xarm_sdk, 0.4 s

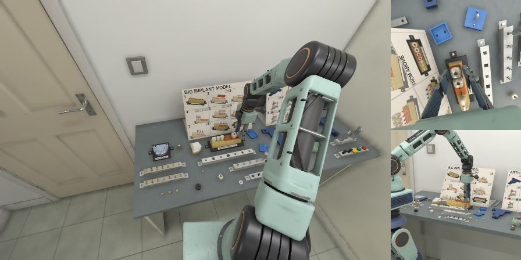R 569 -135 79, 1 0 -100, -97 -25 -1, 39. Base. Camera -1 133 741, 67 -2 -74, -3 -100 0
arm.set_servo_cartesian([569.4, -135.5, 79.1, -179.6, 0.0, -75.8])
arm.set_gripper_position(239)
base.move(0.0, 0.0, 0.0)

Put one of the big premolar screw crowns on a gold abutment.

arm.set_servo_cartesian([569.6, -135.4, 88.0, -179.7, 0.1, -75.8])
